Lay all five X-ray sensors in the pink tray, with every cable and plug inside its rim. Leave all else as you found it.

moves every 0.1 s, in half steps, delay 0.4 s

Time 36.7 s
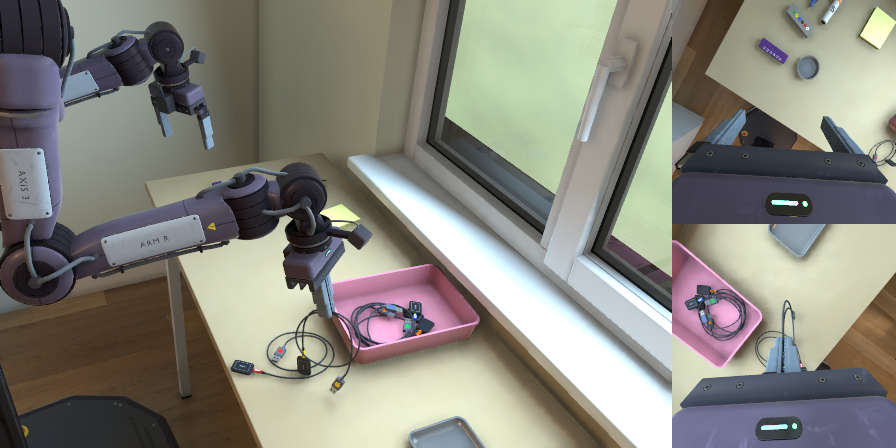C534 R510666433523597491461501408002e413631412 L432654549514599507585492448110e343632522

hold
hold
hold
hold
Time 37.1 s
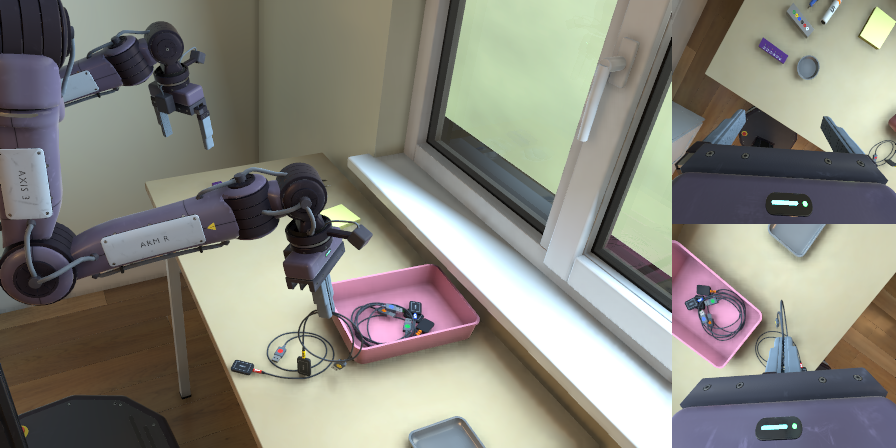C534 R510666433523597491461501408002e413631412 L432653549514599507585492448110e343632522

hold
R498498500
hold
hold
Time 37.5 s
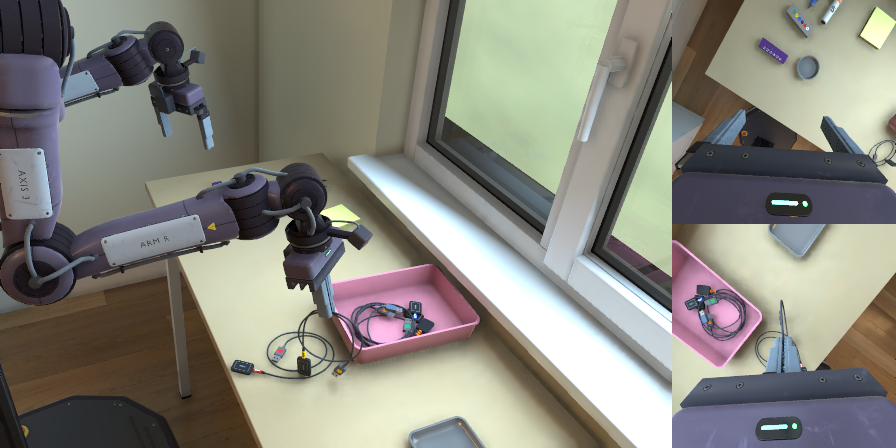C534 R510666433523597491461501408002e413631412 L432653549514599507585492448110e343632522

hold
hold
hold
hold
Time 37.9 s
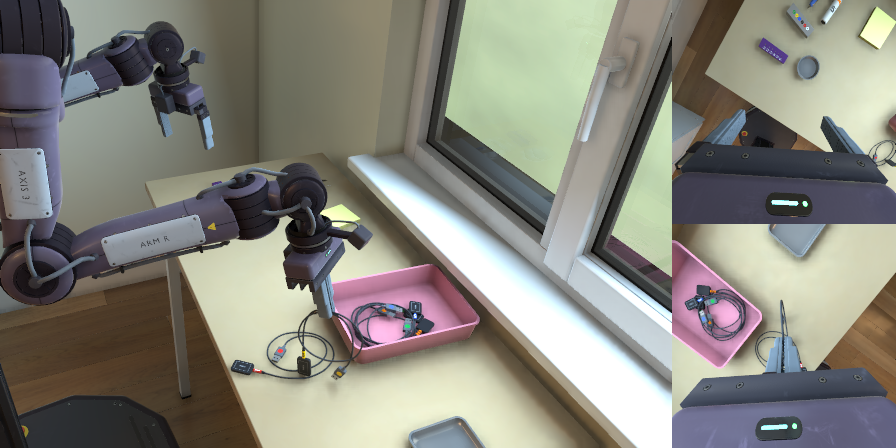C534 R510666433523597491461501408002e413631412 L432653549514599507585492448110e343632522

hold
hold
R501472502494488492500
R506444508489476485500
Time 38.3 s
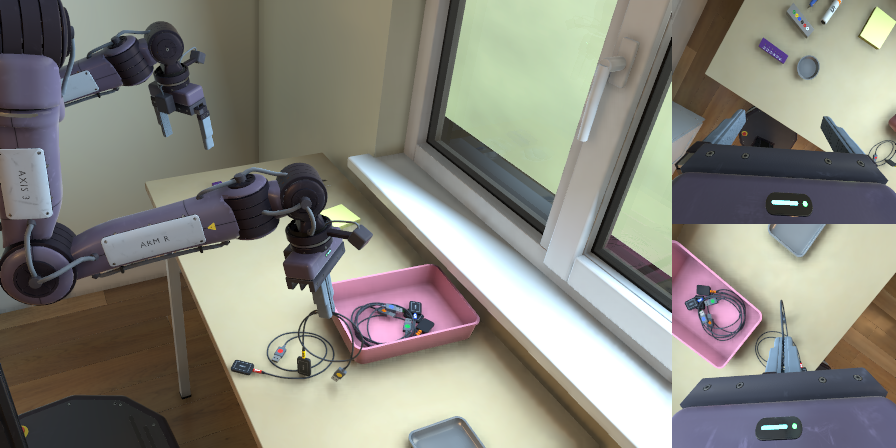C534 R511666433523597491461501408002e413631412 L432653549514599507585492448110e343632522

R515426514492472484500
R524422522494474482500
R534436531494472484500
R544460539492472490500
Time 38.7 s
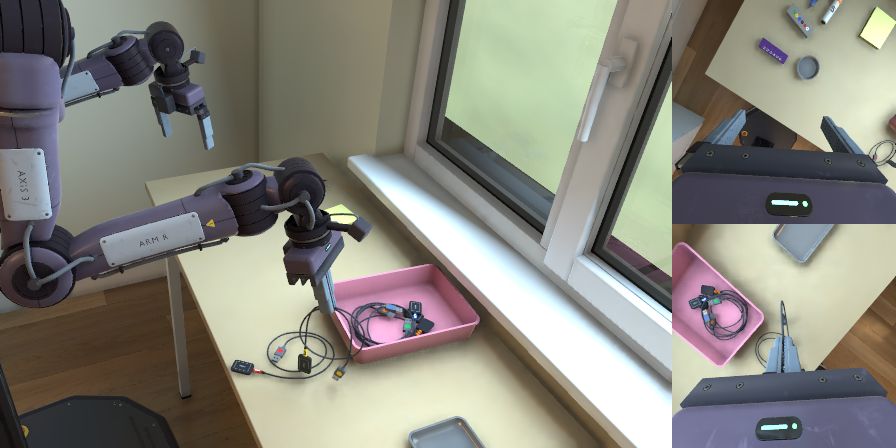C534 R512658434531594489472499404002e413630408 L432653549514599507585492448110e343632522

R556480548495472497500
R564494552494472501500
R565500557494472501500
R561504554494472501500
